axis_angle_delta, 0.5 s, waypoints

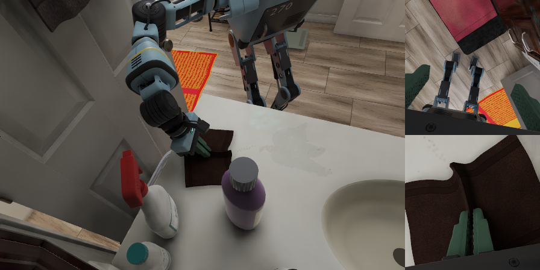R 529 -557 19, 24 35 -90, 83 -56 0, 5. L 400 -1 265, 0 0 -100, 0 -100 0, 110. Camera 870 -619 620, -55 10 -83, 37 92 -13

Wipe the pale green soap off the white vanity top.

right position: -0.2 -0.5 -0.1; rotation: -0.91 0.42 0.03 0.2; gripper: 0.6
left position: 0.0 0.0 0.0
